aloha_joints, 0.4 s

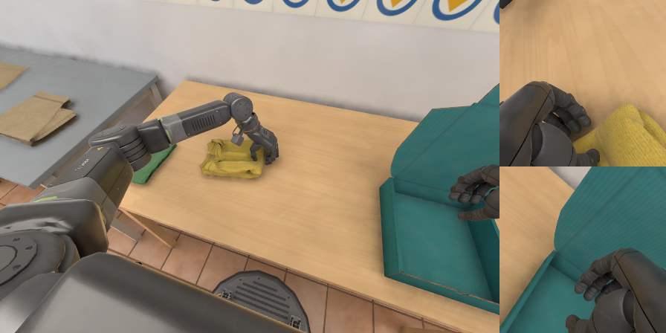R joints 114 86 -104 136 -113 71 -126, 377 -317 202, 0 0 -100, 100 0 0, 26, tips 15 26 124, 21 68 125, 4 67 126, -13 67 122, -28 70 109. L joints 65 35 -70 81 86 -67 -41, 510 129 18, -3 14 -99, -19 97 14, 28, tips 15 -25 124, 21 -68 125, 4 -69 126, -12 -70 122, -27 -72 109. Torso joints 284. Base. Head 18 51. Camera 87 23 565, 56 20 -80, 32 -95 -2
[1.126, 0.611, -1.217, 1.409, 1.499, -1.165, -0.720, 0.29, 0.015, -0.025, 0.124, 0.021, -0.068, 0.125, 0.004, -0.069, 0.126, -0.012, -0.070, 0.122, -0.027, -0.072, 0.109, 1.992, 1.504, -1.808, 2.377, -1.964, 1.244, -2.204, 0.27, 0.015, 0.026, 0.124, 0.021, 0.068, 0.125, 0.004, 0.067, 0.126, -0.013, 0.067, 0.122, -0.028, 0.070, 0.109, 0.284, 0.000, 0.000, 0.000, 0.322, 0.888]

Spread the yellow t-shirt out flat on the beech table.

[1.122, 0.609, -1.218, 1.402, 1.498, -1.161, -0.726, 0.31, 0.015, -0.025, 0.124, 0.021, -0.070, 0.126, 0.004, -0.069, 0.125, -0.012, -0.070, 0.122, -0.027, -0.071, 0.109, 1.992, 1.503, -1.808, 2.376, -1.964, 1.245, -2.204, 0.28, 0.015, 0.026, 0.124, 0.021, 0.068, 0.125, 0.004, 0.068, 0.126, -0.013, 0.067, 0.122, -0.028, 0.069, 0.109, 0.284, 0.000, 0.000, 0.000, 0.322, 0.888]
